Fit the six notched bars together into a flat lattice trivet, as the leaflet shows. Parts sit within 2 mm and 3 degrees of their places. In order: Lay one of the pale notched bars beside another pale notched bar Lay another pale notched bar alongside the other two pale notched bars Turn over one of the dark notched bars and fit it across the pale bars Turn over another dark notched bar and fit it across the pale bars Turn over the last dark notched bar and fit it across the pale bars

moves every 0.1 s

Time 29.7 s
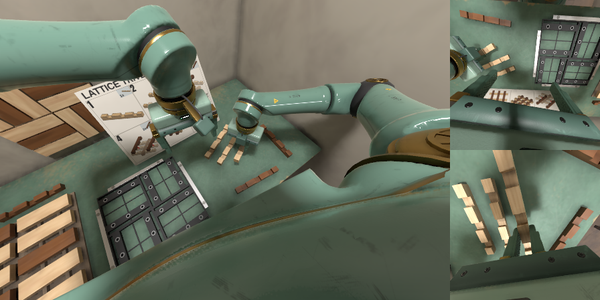C559 R519628328500600500590500456019e591565326 L482582307499600500410500456110e415520279

R497519490
R499514499
hold
hold
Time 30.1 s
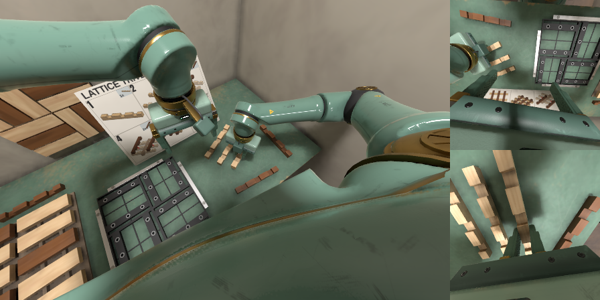C559 R518634326500600499588500453019e590569325 L482582307499600500410500456110e415520279

hold
R499507499501500501500
R498514500
R498515500
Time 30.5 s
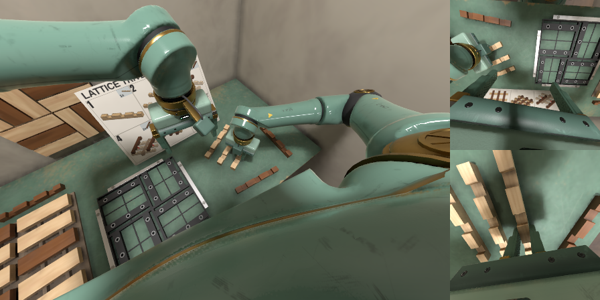C559 R517638326499600500588501453019e589570324 L482582307499600500410500456110e415520279

R499512500500500501500
R500508499
R500504500
R500502500
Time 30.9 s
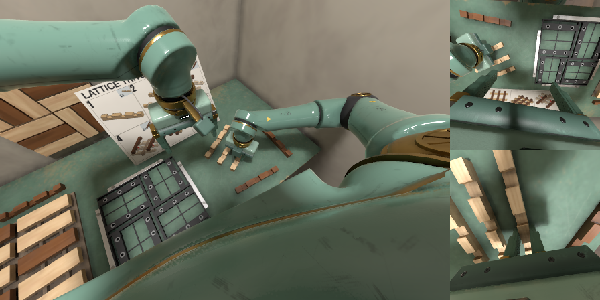C559 R517641326499600501588501453019e589572323 L482582307499600501410500456110e415520279

hold
hold
hold
R500500499499500501514
R500500499499500501513
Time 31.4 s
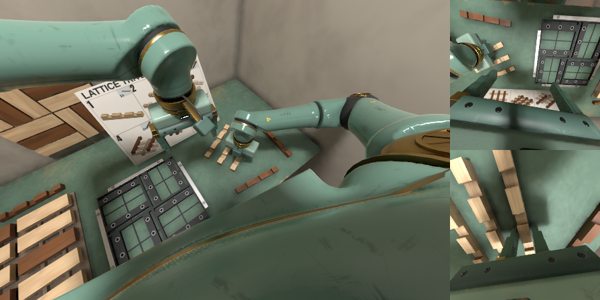C559 R517641326498600501588502453033e589572323 L482582307499600500410500456110e415520279

hold
R500500500500500500500
hold
hold
R500490499 L504504499501504500460
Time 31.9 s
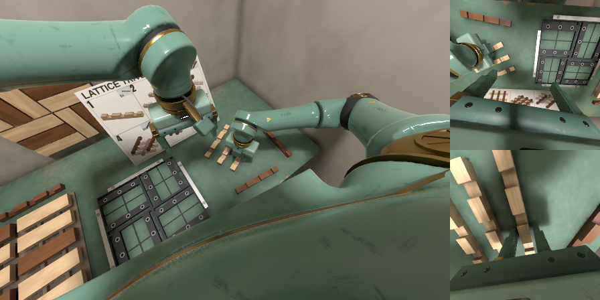C559 R517641326498600500588502453032e589572323 L482582307499600500410500456110e415520279

R499480500499499501500 L509509499503509499460
R496470500494494503500 L516516497505516498460
R493465500489489506514 L522521496507522498472
R489471501484484509500 L526524495508525497500
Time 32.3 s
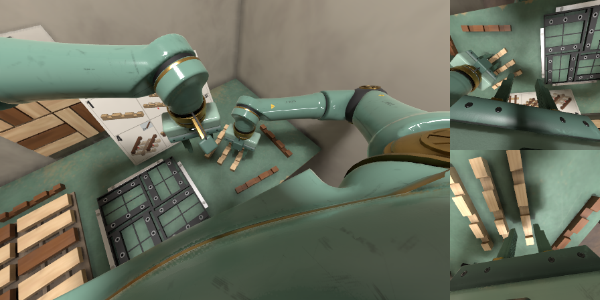C559 R516630326494600492592502460046e591567325 L488589306502600507403504478042e418523281

R487480500480480512500 L529527495508527497500
R485485500478478513500 L530527495509528497500
R486485501478478514500 L530527494509528497500
R485484502480480517500 L529527494509528496500
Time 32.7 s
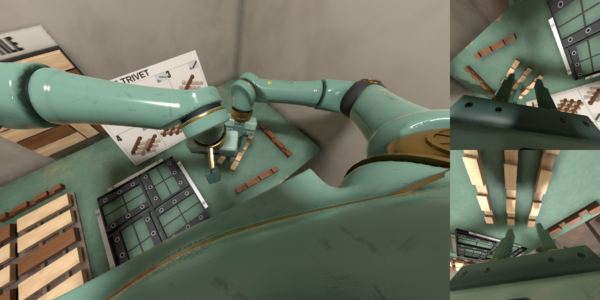C559 R510622326485590459599512489046e587565328 L501601304511598517402507520042e425530284

R484484502482483521500 L530527494509529496500e514522505
R483484503484487525500 L530526493509529497500
R482483504487492529500 L530526494509528497500
R482482504489495531500 L530527494509528496500
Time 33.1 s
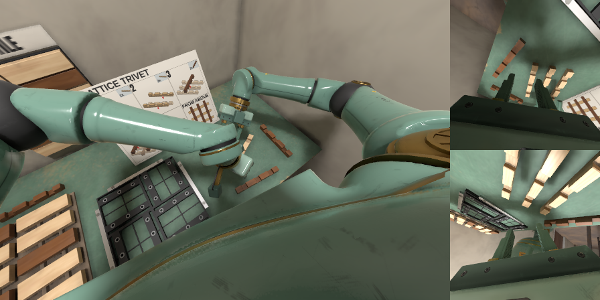C559 R502614327467568435589546502046e584568328 L514612301524595522420506560042e432538286

R482483504490497532500 L530527493508528496500
R482484505494500530500 L526527493508525497500
R484485506497503527500 L522527494507521498500
R488488504499504521500 L513525496504512498500
